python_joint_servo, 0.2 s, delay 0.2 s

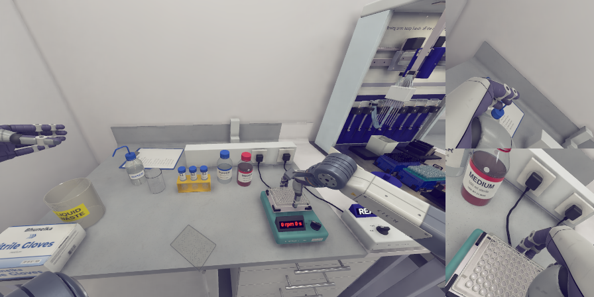R joints 77 30 -73 99 -121 71 -139, 596 -34 94, -3 4 -100, 89 46 -1, 77, tips 15 1 125, 24 93 126, 6 92 125, -10 43 56, -22 42 51. L joints -19 49 100 126 85 -93 83, 273 549 369, 87 -43 -24, -43 -90 7, 96, tips 15 12 123, 21 -106 124, 4 -106 125, -13 -107 122, -28 -104 102. Torso joints 671. Base. Camera 133 37 527, 79 35 -51, 40 -92 0
right.servo_j([1.342, 0.532, -1.280, 1.720, -2.110, 1.239, -2.433])
right.gripper.move(0.077)
right.move_thumb(0.015, 0.001, 0.125)
right.move_index(0.024, 0.093, 0.126)
right.move_middle(0.006, 0.092, 0.125)
right.move_ring(-0.010, 0.043, 0.056)
right.move_little(-0.022, 0.042, 0.051)
left.servo_j([-0.325, 0.858, 1.749, 2.200, 1.483, -1.616, 1.444])
left.gripper.move(0.096)
left.move_thumb(0.015, 0.012, 0.123)
left.move_index(0.021, -0.106, 0.124)
left.move_middle(0.004, -0.106, 0.125)
left.move_ring(-0.013, -0.107, 0.122)
left.move_little(-0.028, -0.104, 0.102)
torso.move(0.671)
base.move(0.000, 0.000, 0.000)

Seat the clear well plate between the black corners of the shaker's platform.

right.servo_j([1.340, 0.530, -1.285, 1.714, -2.114, 1.233, -2.445])
right.gripper.move(0.062)
right.move_thumb(0.015, 0.017, 0.126)
right.move_index(0.023, 0.085, 0.126)
right.move_middle(0.006, 0.084, 0.125)
right.move_ring(-0.011, 0.042, 0.056)
